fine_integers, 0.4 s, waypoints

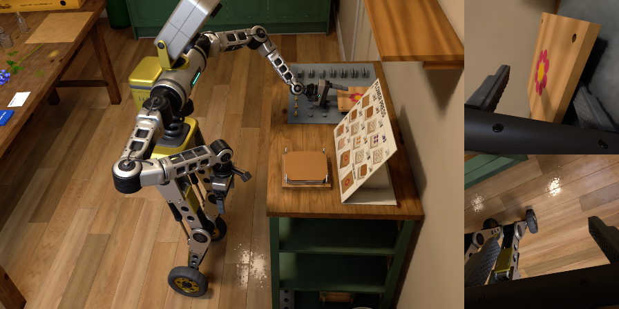R 300 -340 124, 0 0 -100, 0 -100 0, 110. L 632 399 62, 97 12 -20, -20 -2 -98, 76. Base. Camera 667 -1326 1253, -24 71 -67, 96 25 -8
29967,-33982,12397,-31409,14,1,11000,63239,39893,6225,-14184,12548,-10263,7589,0,0,0

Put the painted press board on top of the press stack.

29982,-33984,12391,-31408,14,3,11000,63249,39887,6155,-14184,12552,-10256,397,0,-2,-3
